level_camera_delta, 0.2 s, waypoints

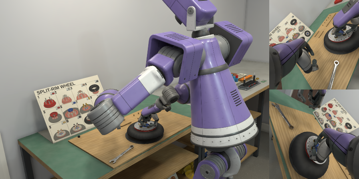R 41 643 1325, -6 99 13, -98 -8 19, 8, tips 17 30 106, 18 62 108, 7 45 63, -10 42 56. L -110 587 1218, 0 100 0, 24 0 -97, 9, tips 17 -30 106, 18 -64 108, 6 -43 74, -10 -40 66. Base. Camera 709, -1 31 95, 100 5 0

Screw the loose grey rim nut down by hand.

R499500499502445492498t500500500i500500500m500498507r500499506 L500500499500500500501t500500500i501500500m500500500r500500500 B500500500
